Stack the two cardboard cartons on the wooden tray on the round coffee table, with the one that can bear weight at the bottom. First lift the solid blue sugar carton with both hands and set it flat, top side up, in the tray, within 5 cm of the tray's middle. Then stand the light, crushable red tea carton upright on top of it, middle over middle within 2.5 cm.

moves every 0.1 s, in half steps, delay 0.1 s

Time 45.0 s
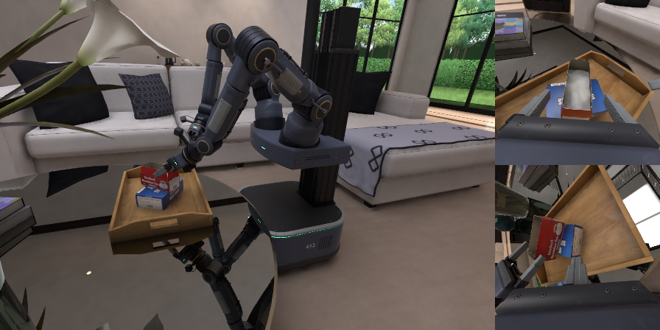C522 R433598505465574443496560580000e468479541 L426595462426557534542500591105e503497424

L566426472
L555438478
L543454484
L526476491
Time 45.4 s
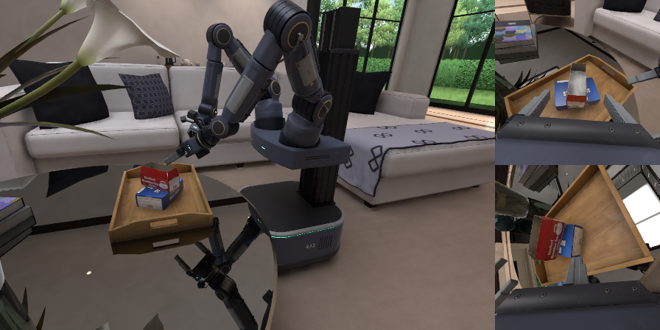C522 R433598505465574443496560580000e468479541 L439580456426558534542500591105e521483421

L510492498
hold
hold
hold
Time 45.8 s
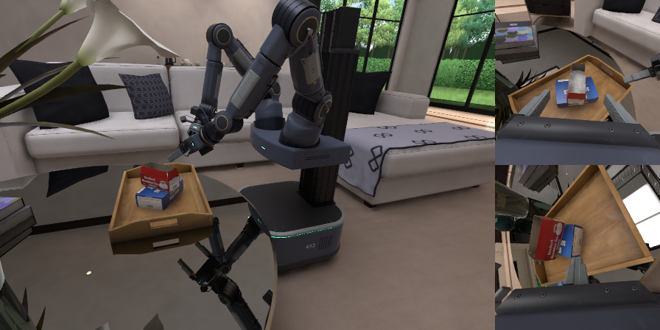C522 R433598505465574443496560580000e468479541 L441578455426558534542500591105e526481421

hold
hold
hold
hold
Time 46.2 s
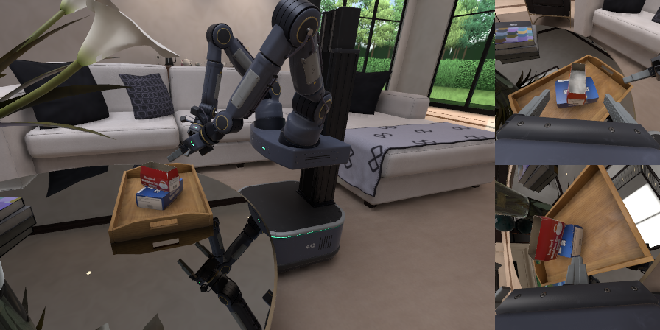C522 R433598505465574443496560580000e468479541 L441578455426558534542500591105e526481421

hold
hold
hold
hold
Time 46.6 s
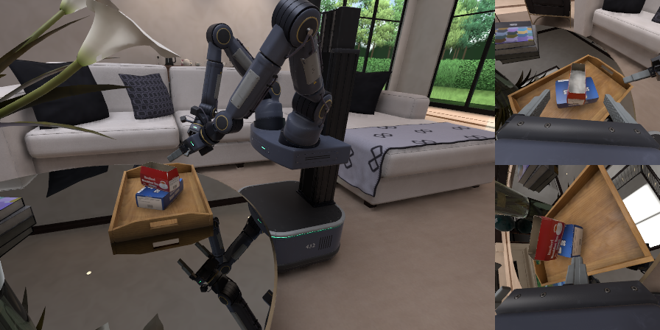C522 R433598505465574443496560580000e468479541 L441578455426558534542500591105e526481421

done
